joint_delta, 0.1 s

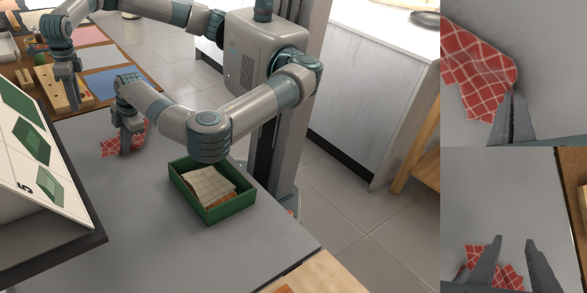R joints 109 31 -103 86 106 -88 -103, 671 -183 916, 0 0 -100, -42 -91 0, 39. L joints 91 20 -93 105 83 -78 93, 584 -16 799, 13 -15 -98, -11 98 -16, 3. Torso joints 548. Base. Camera 826 874 1549, -45 -63 -64, -83 55 4

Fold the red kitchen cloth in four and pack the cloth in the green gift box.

R495469495496503514506500 L480552510575421564517497 B500500500
